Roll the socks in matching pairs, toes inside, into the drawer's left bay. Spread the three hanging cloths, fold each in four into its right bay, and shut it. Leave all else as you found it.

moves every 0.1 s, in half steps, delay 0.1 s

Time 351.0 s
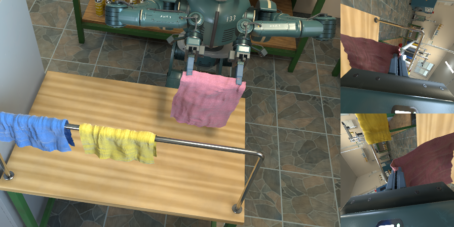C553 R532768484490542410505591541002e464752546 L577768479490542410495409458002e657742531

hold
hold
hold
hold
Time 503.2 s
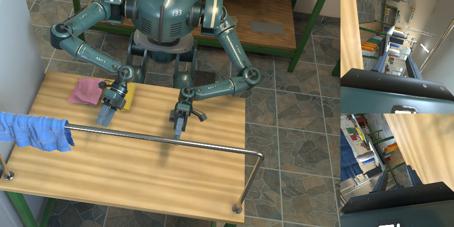C553 R453820465460547421526588539050e409778542 L524810444481497402501400503049e602815531

R493486453474484517500 L463492478484502504500e460510486
R493488451474486517500 L463496476486502504500
R494484448471488513500 L465494476486502504500
R492484449469492509500 L467494475484502504500
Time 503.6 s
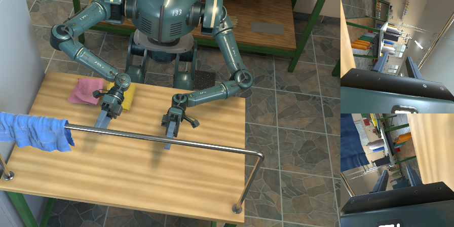C553 R452817455465526410510596524050e409779541 L517809439480486403503401513049e594817528

R492486449469494509500e517516488 L465494474484504504500
R494486448469494509500e521516486 L465494474484504504500
R494486448467494510500 L467494473484502504500
R492488449467494510500 L467496473484502504500
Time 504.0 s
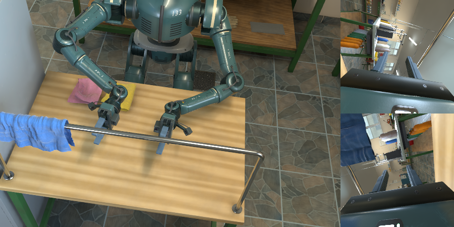C553 R450813444469503405502600502050e412783539 L510807434478475406506403524049e584820526

R492486445467494510500 L467496471482502504500
R494486446469494509500 L467496471484502504500
R494488444467494510500e548532483 L464496470484502504500
R494490446469494507500e560534479 L466494469484502504500
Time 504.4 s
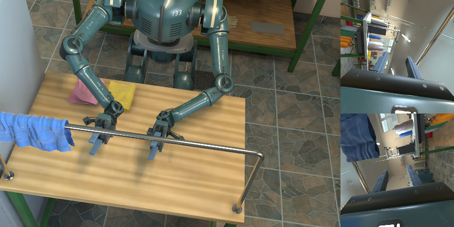C553 R449811432474478406496598479050e419790536 L502807428477463410509407536049e573820524

R494490448471494507500 L469496471486502504500
R495492450473494509500 L473498473487502505500
R494494462479496506500 L480498480490502503500
R497496476484498504500 L486498485494502503500
